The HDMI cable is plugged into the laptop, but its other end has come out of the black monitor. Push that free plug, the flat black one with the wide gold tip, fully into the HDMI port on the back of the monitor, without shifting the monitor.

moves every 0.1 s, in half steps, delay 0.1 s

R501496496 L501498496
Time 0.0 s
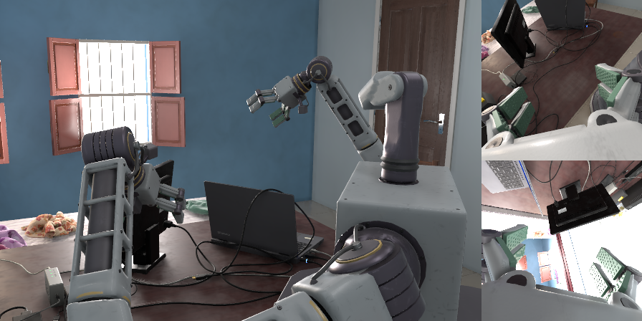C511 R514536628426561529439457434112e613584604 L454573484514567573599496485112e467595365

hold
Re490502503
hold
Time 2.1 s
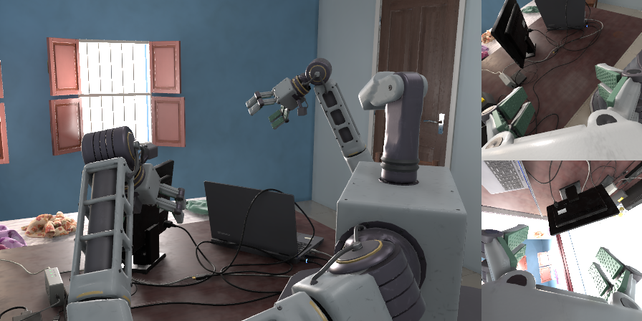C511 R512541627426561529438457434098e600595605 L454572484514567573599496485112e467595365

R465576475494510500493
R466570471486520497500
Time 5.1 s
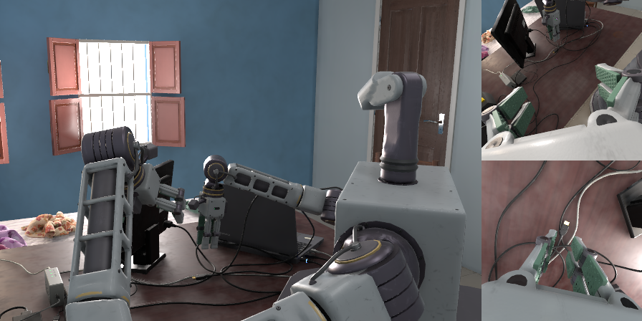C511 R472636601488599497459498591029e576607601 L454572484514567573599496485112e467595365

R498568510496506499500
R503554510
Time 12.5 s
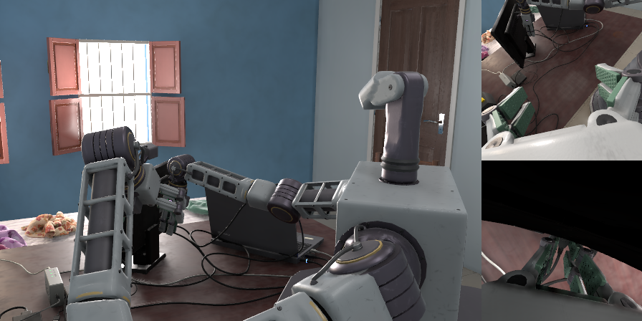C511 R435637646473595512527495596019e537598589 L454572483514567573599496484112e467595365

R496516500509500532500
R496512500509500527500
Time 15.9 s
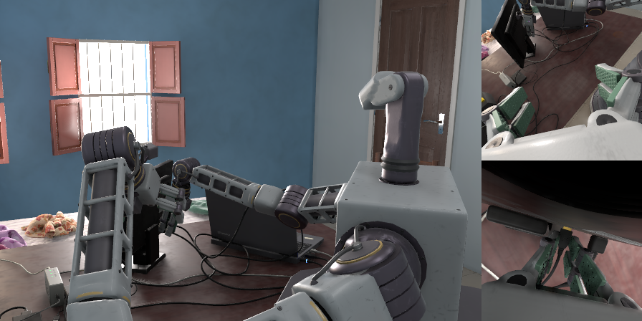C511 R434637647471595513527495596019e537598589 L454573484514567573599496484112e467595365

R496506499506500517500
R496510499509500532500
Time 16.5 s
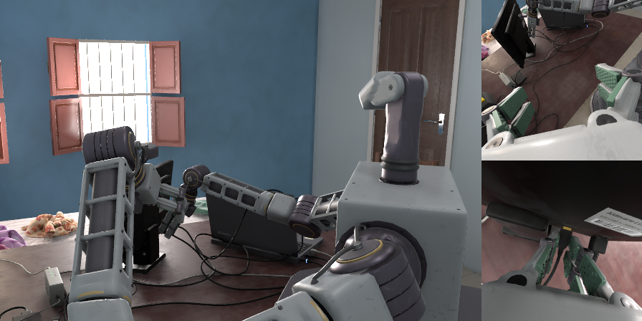C511 R435638647456588517527495596019e548607592 L454572484514567573599496485112e467595365

R490488498491500468500
R492490499494500478500
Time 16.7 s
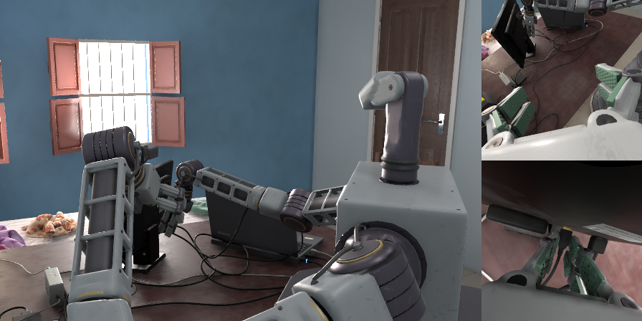C511 R434637647467593514527495596019e540600590 L454573484514567573599496484112e467595365

R494500498502500501500
R496506499507500520500
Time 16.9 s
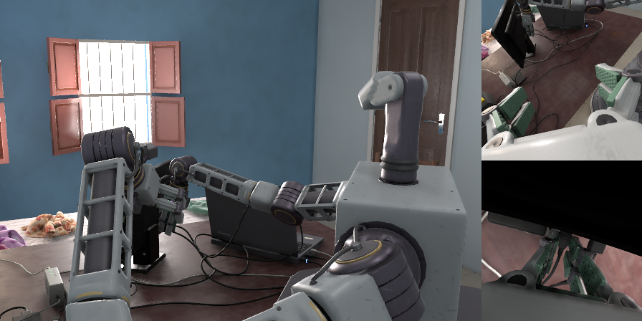C511 R434637647469594514527495596019e539599590 L454573483514567573599496484112e467595365

R498506499505498519500
hold
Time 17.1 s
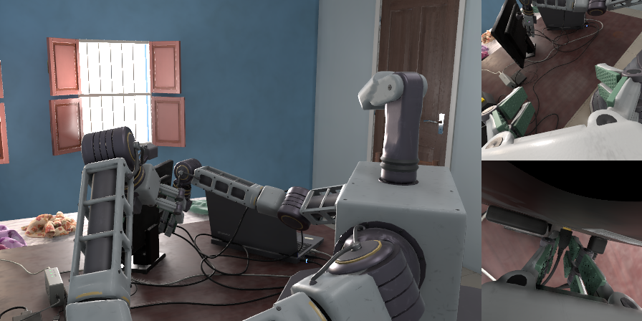C511 R434638647462591515527495596019e544604591 L454572484514567573599496485112e467595365

hold
R494500498503500510500
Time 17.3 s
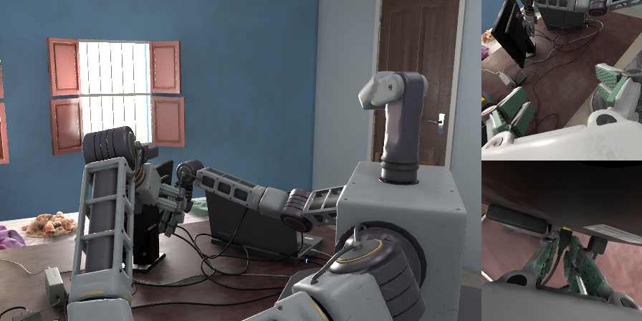C511 R434638647461591515526495596019e544604591 L454572484514567573599496485112e467595365

R496504499504500517500
R496504499505498521500
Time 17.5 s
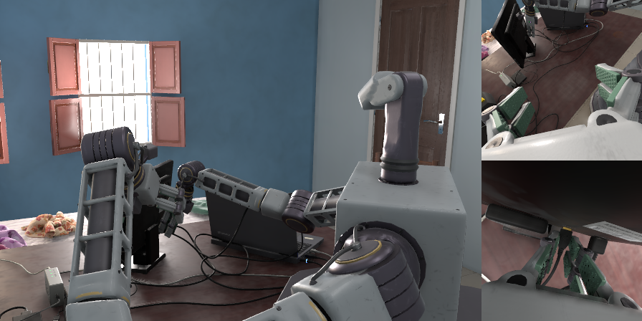C511 R434638647456588517527495596019e548607592 L454573484514567573599496484112e467595365

R496504499504500517500
R494498500501500498500
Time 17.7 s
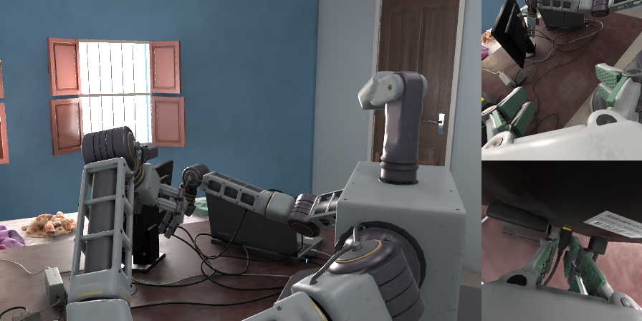C511 R434639647451585518527496596019e552609593 L454572484514567573599496485112e467595365

R494490500496500477500
R491488501493500469500
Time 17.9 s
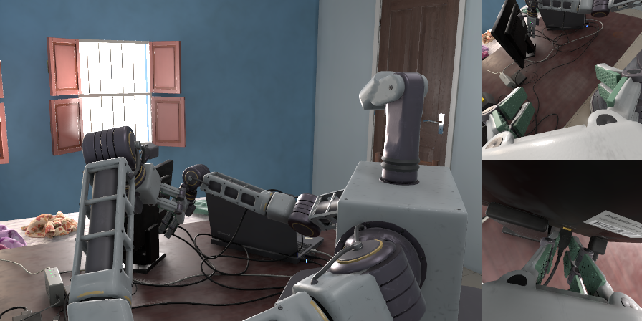C511 R434638647458589516526495596019e546605592 L454572484514567573599496485112e467595365

R491488501492500471500
R494496500499500491500
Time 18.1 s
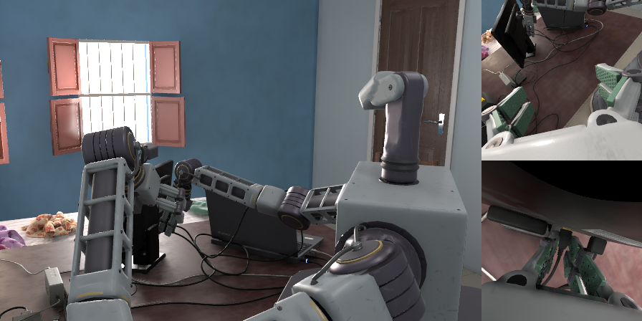C511 R434637647469594513525495597019e538599590 L454572483514567573599496484112e467595365

R496506499506500517500
R498510499507500531500
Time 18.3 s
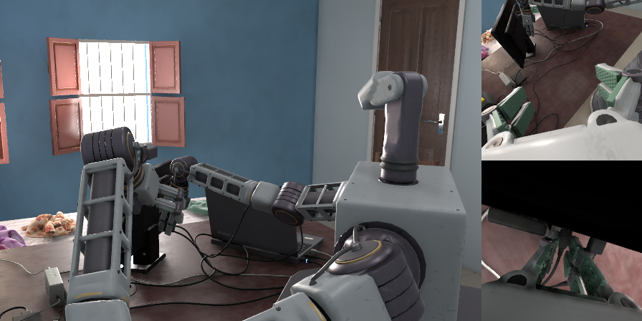C511 R434637647464592515526494596019e542602591 L454573483514567573599496484112e467595365

R498510499507500531500
R496504499504500512500
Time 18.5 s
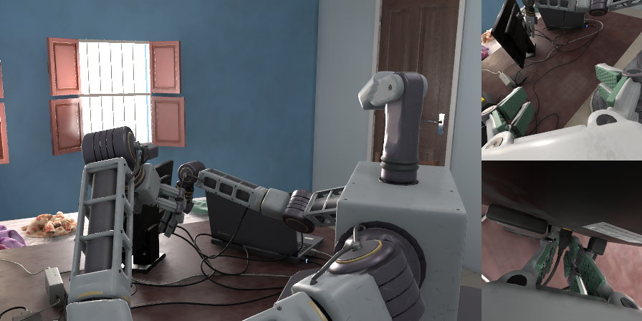C511 R434638647454587517526495596019e549607593 L454572484514567573599496485112e467595365

R494494500496500488500
R492490499493500474500
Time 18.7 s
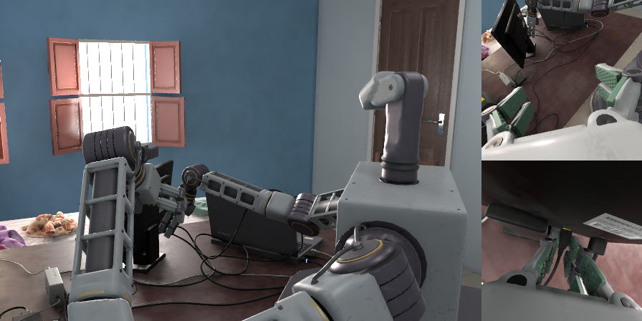C511 R434638647457589516526495596019e547605592 L454572484514567573599496485112e467595365

R491488501494500472500
R492494499498500488500
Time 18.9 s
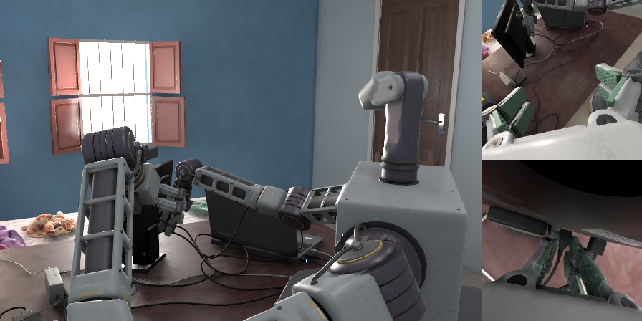C511 R434637647467594513525495597019e539599590 L454573483514567573599496484112e467595365

R496504499504502512500
R498510499508500529500
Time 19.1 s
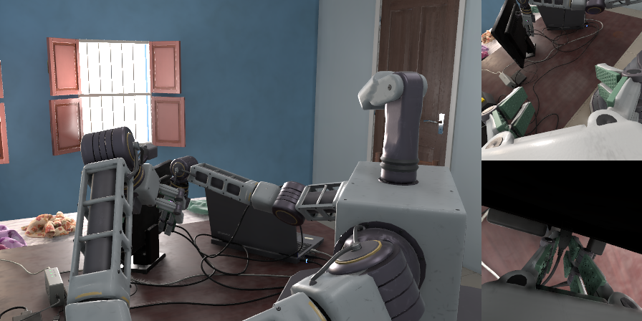C511 R434637647465593514526495596019e542601591 L454573483514567573599496484112e467595365

R498510499508500529500
R496502499502500512500
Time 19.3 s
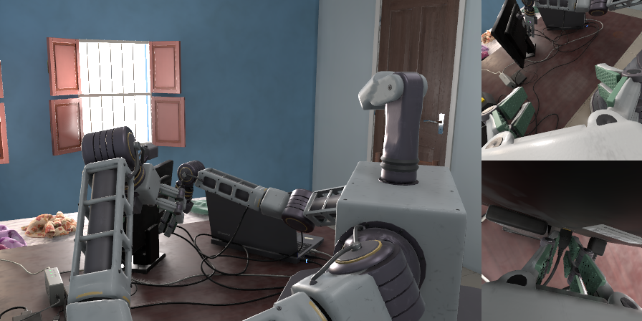C511 R434638647455587517526495596019e549607593 L454572484514567573599496485112e467595365

R494494500496500488500
R492490499494500476500
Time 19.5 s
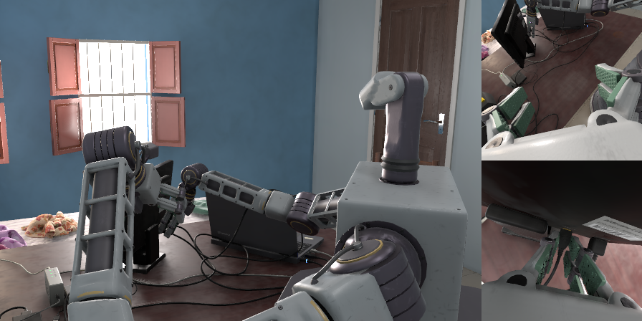C511 R434638647458589516526495597019e546605592 L454572484514567573599496485112e467595365

R492490499495500474500
R492496499497500490500 L501498498
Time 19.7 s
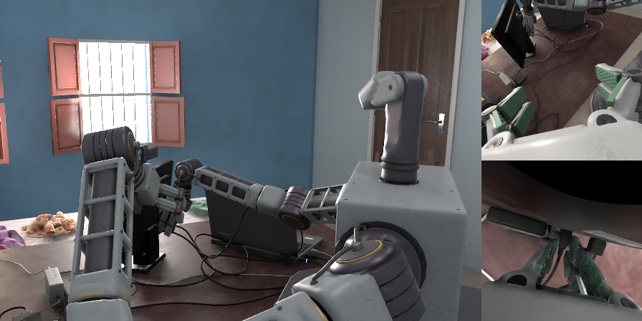C511 R434637647467593514525495597019e539599590 L454573484514567573599496484112e467595365

R494504500504500512500
R496506499506500522500
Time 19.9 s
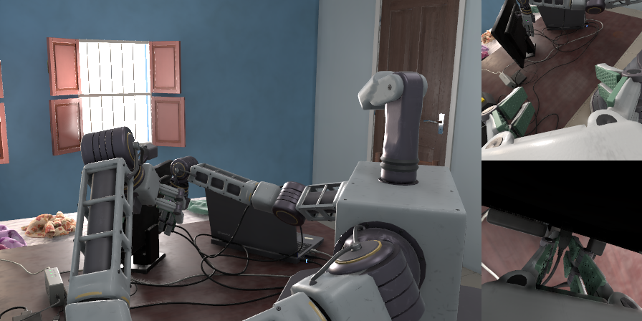C511 R434637647465592514526495597019e541601591 L454573483514567573599496484112e467595365

R498504499504502517500
R496500500498502499500 L500498500
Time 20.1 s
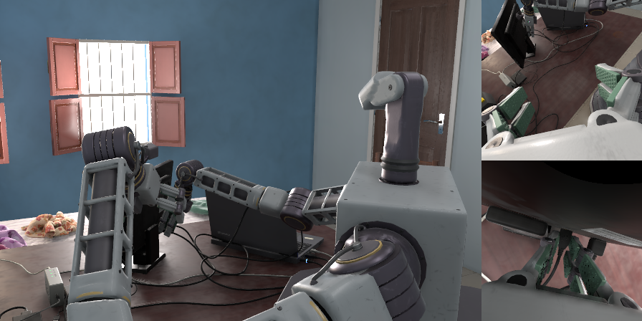C511 R434638647459590516526495596019e546604592 L454572484514567573599496485112e467595365

R494494500495500485500
L499498497
